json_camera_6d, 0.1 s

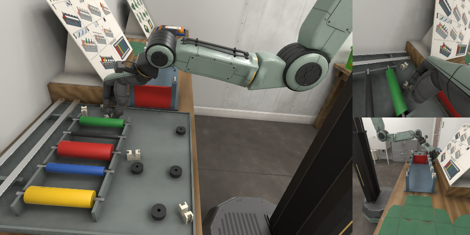R -197 -14 662, -29 89 36, -66 -46 59, 11, tips 20 35 149, 21 77 150, 8 53 90, -13 48 80. Base. Camera 1268, 8 -83 -55
{"arm": {"position": [-0.197, -0.014, 0.662], "rotation": [-0.689, 0.066, -0.722, -0.664, -0.455, 0.593], "gripper": 0.011, "thumb": [0.020, 0.035, 0.149], "index": [0.021, 0.077, 0.150], "middle": [0.008, 0.053, 0.090], "ring": [-0.013, 0.048, 0.080]}, "base": [0.000, 0.000, 0.000]}

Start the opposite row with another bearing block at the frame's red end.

{"arm": {"position": [-0.201, -0.006, 0.665], "rotation": [-0.689, 0.065, -0.722, -0.664, -0.457, 0.592], "gripper": 0.012, "thumb": [0.020, 0.035, 0.149], "index": [0.020, 0.078, 0.150], "middle": [0.008, 0.053, 0.090], "ring": [-0.013, 0.048, 0.079]}, "base": [0.000, 0.000, 0.000]}
